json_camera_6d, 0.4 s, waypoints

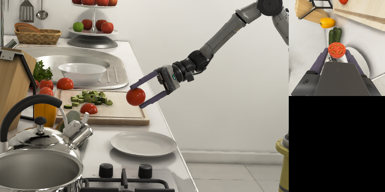R -17 0 1523, -81 49 -32, 41 87 27, 58. Camera 530, 7 -96 -26
{"arm": {"position": [-0.017, 0.000, 1.523], "rotation": [-0.411, -0.089, 0.907, 0.413, 0.869, 0.272], "gripper": 0.058}}

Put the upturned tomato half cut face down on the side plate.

{"arm": {"position": [-0.008, 0.037, 1.444], "rotation": [-0.033, 0.569, 0.822, 0.629, 0.651, -0.425], "gripper": 0.057}}
